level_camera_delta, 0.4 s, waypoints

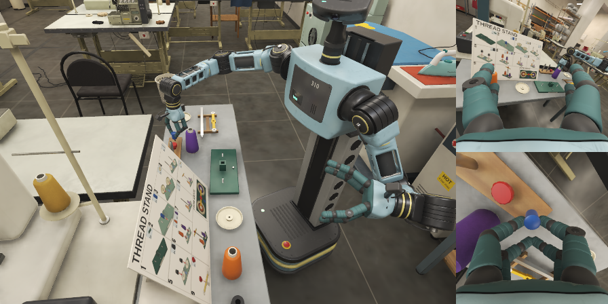R -225 700 943, 0 100 0, -72 0 69, 16, tips 19 -16 129, 19 17 131, -19 5 126, -19 -5 126. L 246 476 406, -95 7 31, 27 -35 90, 112, tips 19 66 131, 19 -66 131, -19 -66 131, -19 66 131. Base. Camera 754, 0 66 76, 100 -1 0

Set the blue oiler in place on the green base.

R532401479500505499485t500526487i500460473m500474482r500526482 L500500500500500500500 B500500500
